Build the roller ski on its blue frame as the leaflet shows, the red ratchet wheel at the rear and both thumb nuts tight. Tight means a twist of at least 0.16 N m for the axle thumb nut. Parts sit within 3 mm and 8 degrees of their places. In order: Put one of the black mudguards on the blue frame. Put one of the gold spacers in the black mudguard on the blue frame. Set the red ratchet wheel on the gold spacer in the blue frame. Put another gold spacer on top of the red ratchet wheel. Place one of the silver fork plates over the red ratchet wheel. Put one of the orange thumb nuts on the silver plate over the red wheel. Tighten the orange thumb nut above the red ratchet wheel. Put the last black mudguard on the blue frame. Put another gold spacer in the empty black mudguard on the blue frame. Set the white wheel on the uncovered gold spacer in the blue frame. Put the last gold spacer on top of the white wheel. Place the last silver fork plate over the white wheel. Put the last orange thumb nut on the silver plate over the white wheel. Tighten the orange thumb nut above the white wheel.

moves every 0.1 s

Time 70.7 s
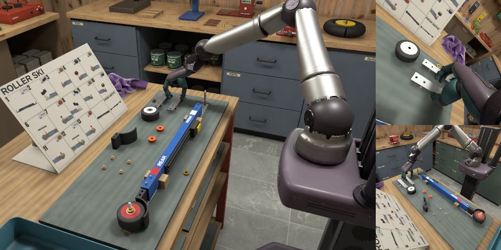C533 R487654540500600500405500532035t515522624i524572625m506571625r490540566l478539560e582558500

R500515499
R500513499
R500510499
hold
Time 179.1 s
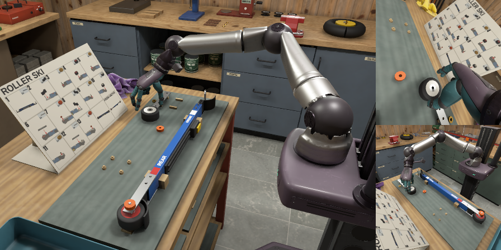C533 R463648514500600500407500464075t515505625i524597627m506592625r490540565l479539559e573583510

Rt500496500i500500499m500502500r500500501l501500500
Ri500498498r500500502
Ri500502498l500500502
Ri500500498
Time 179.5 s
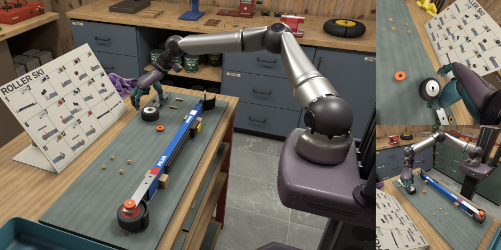C533 R463648514500600500407500464080t515499625i523594626m506595625r490540566l479539559e573583510

Ri500502499
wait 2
R500503499
R501508499
R501517499
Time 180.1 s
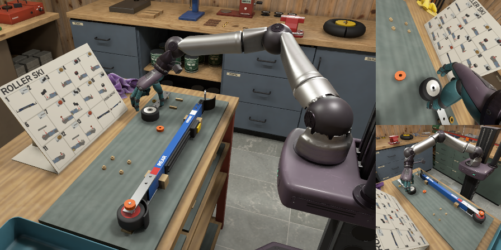C533 R463650514500600500407500464082t515498625i523595626m506595625r490540566l479539560e573583510

R501521499e498515504
R500520499
R500514499
hold
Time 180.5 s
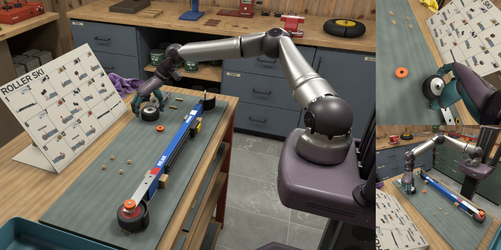C533 R462656514500600500407500464082t515498625i523595626m506595625r490540566l479539560e572587511

R501502499
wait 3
Rt500504500i500496500m500495500
hold
Rt500504500m500495500
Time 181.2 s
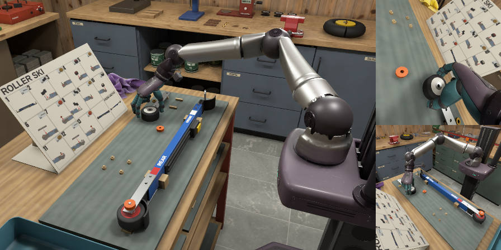C533 R463656514500600500407500464078t515500625i523593626m506593625r490540566l479539560e572588511

Rt500504500i500496500m500495500
Rm500495500
Rt500504500i500496500m500495500
Rt500499500i500496500m500495500
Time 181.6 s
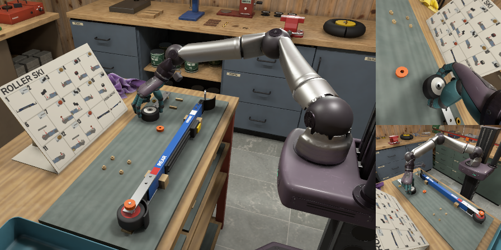C533 R463656514500600500407500464067t515504625i523587626m506586625r490540566l479539560e572588511

Ri500496500m500495500
Ri500496500m500501500
Ri500496500m500501500
Rt500499500i500496500
Rt500503500i500499500m500497500
Rt500510500i500496499m500494499r500500497l500500498
Rt500518500i500493500m500491499
Rt500517500i500492500r500500497l501500497
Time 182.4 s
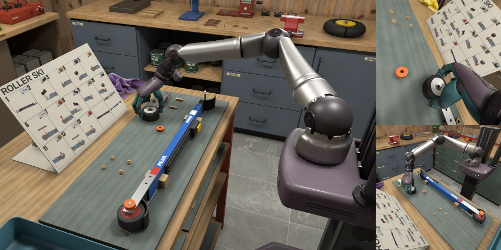C533 R463656514500600500407500464064t515504625i524583625m506583625r490540564l479539558e572588511

Rt501518499i499490499m500490498r500500497l501501497
Ri499490499r500500497
R501495499r500500497l500500498
R502490500r500500497l500500498
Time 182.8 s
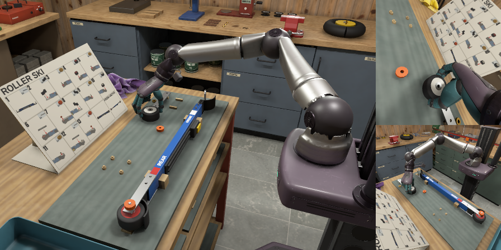C533 R463656514500600500407500464063t515505624i524582625m506582625r490540561l479540555e572588511

R508481502
R516473506r500501497l500501498
R530469512
R543470517
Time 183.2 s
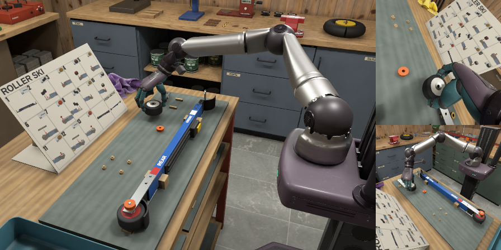C533 R467649516500600500407500464063t515505624i524582625m506582625r490541558l479540553e577583511

R552473522r499501498l500501498
R558477524e549492500
R560478525500499500500e549495499
R561479525r500502499e549497497
